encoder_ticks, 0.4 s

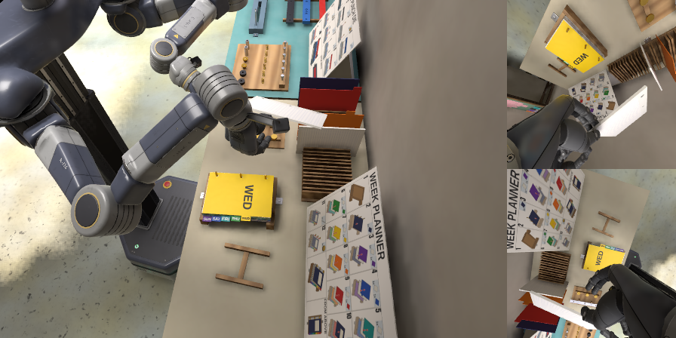R joints 27 90 -58 72 91 -102 151, 564 -65 386, 21 83 -52, -13 -50 -85, 29, tips 15 25 124, 24 69 125, 7 69 125, -10 40 66, -22 39 59. L joints 22 95 -93 125 28 -83 -55, 483 17 359, 99 2 10, -9 48 87, 0, tips 16 -38 124, 24 -53 126, 6 -52 125, -10 -43 56, -22 -42 51. Torso joints 627. Base. Camera 694 -528 956, -19 52 -84, 96 28 -5
2355,3071,1393,2867,3083,887,3765,29,15,25,124,24,69,125,7,69,125,-10,40,66,-22,39,59,2299,3127,991,3474,2369,1099,1421,0,16,-38,124,24,-53,126,6,-52,125,-10,-43,56,-22,-42,51,627,0,0,2048

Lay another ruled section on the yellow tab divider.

2343,3077,1397,2861,3080,890,3773,29,15,24,124,24,69,125,7,68,125,-10,40,65,-21,39,59,2299,3127,991,3474,2367,1099,1421,1,12,-64,111,21,-41,121,5,-42,119,-11,-43,55,-21,-41,52,627,0,0,2048
